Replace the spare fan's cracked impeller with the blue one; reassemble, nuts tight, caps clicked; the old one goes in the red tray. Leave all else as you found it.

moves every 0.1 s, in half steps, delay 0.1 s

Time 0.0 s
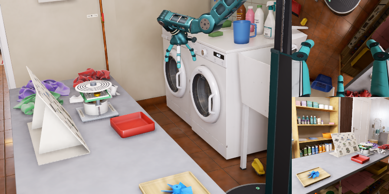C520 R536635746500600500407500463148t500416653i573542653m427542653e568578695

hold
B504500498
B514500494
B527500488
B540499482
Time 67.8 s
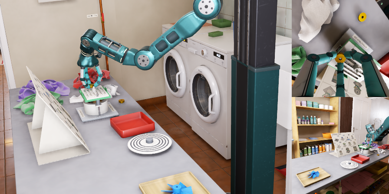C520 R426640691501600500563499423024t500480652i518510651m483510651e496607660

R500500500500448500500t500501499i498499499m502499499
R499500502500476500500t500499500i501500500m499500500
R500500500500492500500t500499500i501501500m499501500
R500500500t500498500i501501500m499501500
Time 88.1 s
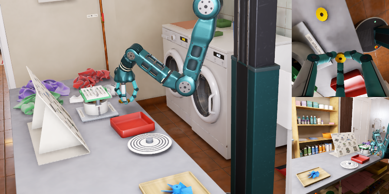C520 R470661674500600500579500439024t500480651i517510652m483510652e541634646

R514536496m512495494
R504522498m512495494
R500510500m512495495
Rm512495495
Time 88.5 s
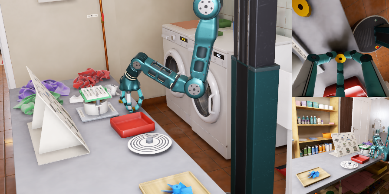C520 R473668673500600500579500438024t500480651i517510652m483510651e545635645

Rm512495495
Ri487493493m512495494
Rt500506497i490495495m509496496
Rt500502499i497498499m503499499
R500498500t500499500i501500500m499500500
Rt500499500i501501500m499501500
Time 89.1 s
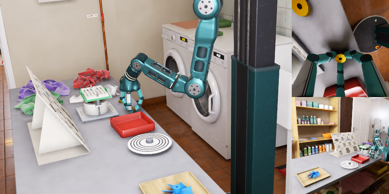C520 R473667673500600500579500438026t500479652i518510652m482511652e544635645

R500496500t500498500i502501500m499501500
R500484500t500498500i502501500m498501500
R494468500500502500500t500498500
R480442504500508500500t500492500i507504500m493504500
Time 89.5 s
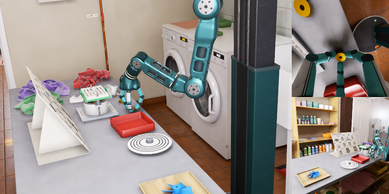C520 R472664674500600500578500438030t500477652i520512652m480512652e543635645

R465420509500512500500t500486500i512507500m488507500
R454410513500516500500t500482501i516509501m484509501
R448410513500518500500t500481501i517510501m483510501
R450424512498518499500t500481500i517510500m483510500
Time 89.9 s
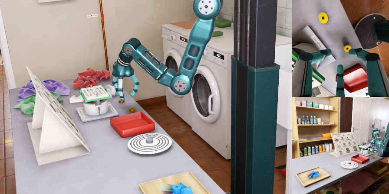C520 R463645676500600500571500429065t500458652i535520653m465520653e525629650

R451438510498518499500t500481500i517510500m483510500
R437452514500524500500t500482500i517510500m483510500
R419460519500530500500t500482500i517510500m483510500
R405462523501534498500t500484500i516509499m483510499
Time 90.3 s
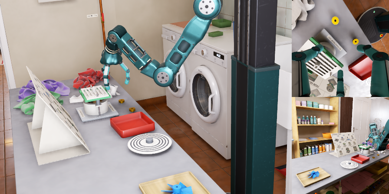C520 R449634679500600499557499418112t500435653i555532653m445532653e508619653

R402464523502534501500t500482500i516509499m484509499
R413476520502530501500t500489500i512507499m488507499
R432494517502526501500t500491500m493504500
R457516510502516501500
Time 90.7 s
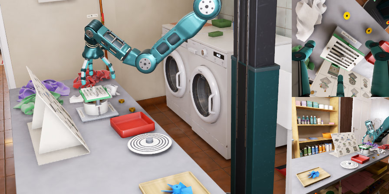C520 R431629684501600500536499407148t500418653i572541652m428541652e492604655

R479534506500508503500t500499500
R493530502
R500518500t500501500
R500510500
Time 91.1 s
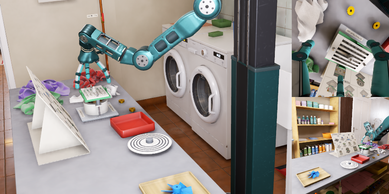C520 R428635685500600500533500406148t500417653i572542652m428542652e492604655

R500508500
hold
hold
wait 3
R500508500
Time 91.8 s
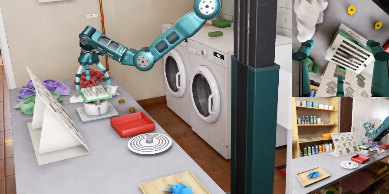C520 R428636685500600500533500406148t500417653i572542652m428542652e493604655

R502518501
R503526500
R501530498t500503500i497498500m502499500
R500526500t500508500i492495500m507496500
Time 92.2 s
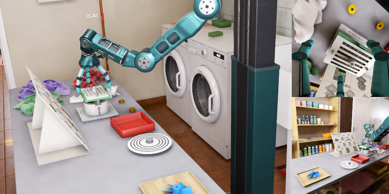C520 R428641685500600500533500406148t500417653i572541652m428542653e494606655

R500518500t500511500i489494500m510494500
Rt500510500i489494500m510494500
Rt500507500i499500500m502499500
Rt500505500m498501501
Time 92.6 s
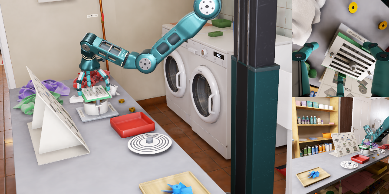C520 R428643685500600500533500406130t500430653i564537652m435538652e495607655

Rt500505500m498501501
Rt500495500i493496501m507496501
Rt500498501i488493502m513493502
Rt500499501i487493502m513492502
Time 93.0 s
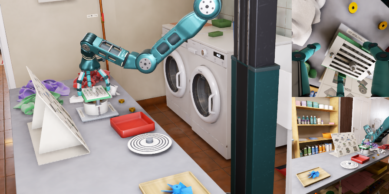C520 R428643685500600500533500406130t500429653i563537652m435537653e495607655

Rm512493502
hold
hold
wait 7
R500486500
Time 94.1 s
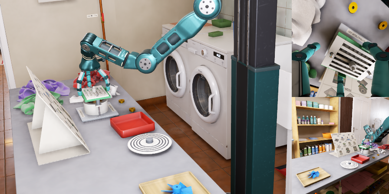C520 R428643685500600500533500406128t500431654i563536652m435537653e495607655

R500468500
R500440500
R501420496
R504424474500492500500
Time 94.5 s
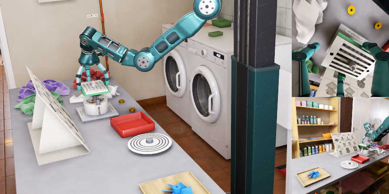C520 R428631684500600500533500406128t500431654i563536652m435537653e492603655

R508444448501482498500
R512468423500472497500
R516484403498468499500
R517490395500466500500
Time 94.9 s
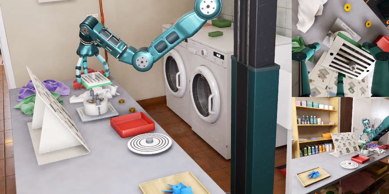C520 R430623669500600500550500413128t500431654i563536652m435537653e492605648

R519492397500466500500
R519492397498468499500
R517492395498470499500
R516490394498472499500
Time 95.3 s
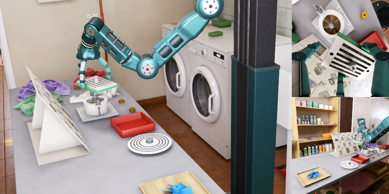C520 R434621646500600501570501428128t500431654i563536652m435537653e495609636

R517492395498474499500
R519492397498476499500
R519492397498476499500
R517490395498478499500
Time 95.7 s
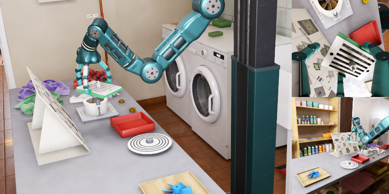C520 R438620623500600501582500443128t500431654i563536652m435537653e497609624

R517490395500480500500
R517492395500482500500
R517492395497482500500
R517490395497484500500
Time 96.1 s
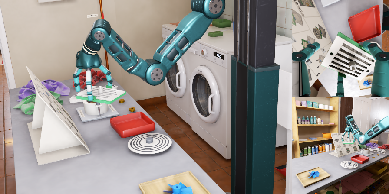C520 R442618600500600501589500455128t500431654i563536652m435537653e499607612

R517490395498486499500
R517490395500488500500
R519492397500490500500
R517496398498492499500
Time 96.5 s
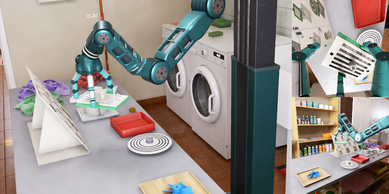C520 R445616577500600501593500464128t500431654i563536652m435537653e502601600

R516506403497492500500
R513536421
R510566440499496502500
R508588454
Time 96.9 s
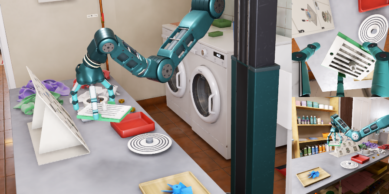C520 R448624559500600501595500468128t500431654i563536652m435537653e506599592

R506596463
R505602473
R503604481
R502604486
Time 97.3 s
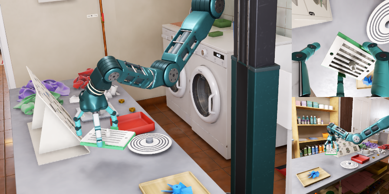C520 R449646552500600501595500468128t500431654i563536652m435537653e511604592

R502598489
R501580493
R501560496
R501538498
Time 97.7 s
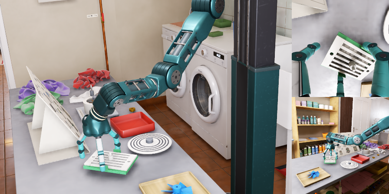C520 R450664550500600500595500468128t500431654i563536652m435537653e512605592

R500520500500498500500
R499506502
R499502502
hold
